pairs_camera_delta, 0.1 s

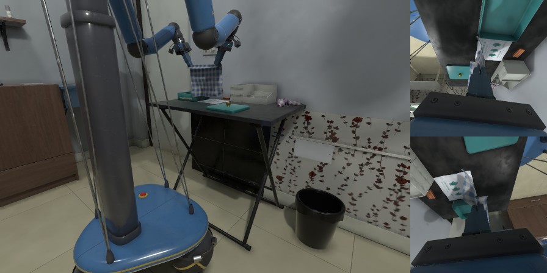R 68 -411 1084, -33 77 54, -63 24 -74, 2. L -96 -450 1208, 42 90 11, 63 -38 68, 2. Base. Camera 922, 0 -95 -31

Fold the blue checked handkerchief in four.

R: position x=+3 y=+1 z=-2 rotation rx=-0.6 ry=+0.6 rz=-0.5 grip=-2 | L: position x=-3 y=+0 z=+2 rotation rx=+0.5 ry=-0.5 rz=+0.0 grip=+2 | base forward=+0 left=+0 turn_left=+0.0
